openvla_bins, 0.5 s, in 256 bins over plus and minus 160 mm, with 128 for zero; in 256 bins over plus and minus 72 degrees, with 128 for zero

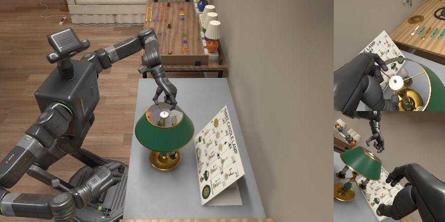R -191 244 992, 43 22 87, 51 -86 -3, 49, tips 15 15 124, 24 79 125, 6 78 125, -10 40 66, -22 39 60. L -14 -18 1216, -15 89 43, -84 -35 42, 39, tips 15 -10 114, 15 -84 115, 6 -44 74, -10 -40 66, -21 -39 60. Base. Camera 1197, 0 -73 -69

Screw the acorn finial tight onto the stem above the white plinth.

128 128 128 128 128 128 130 128 128 128 128 128 128 128 128 128 128 128 128 128 128 128 120 79 192 140 143 132 103 128 128 128 128 128 128 128 128 128 128 128 128 128 128 128 128 128 128
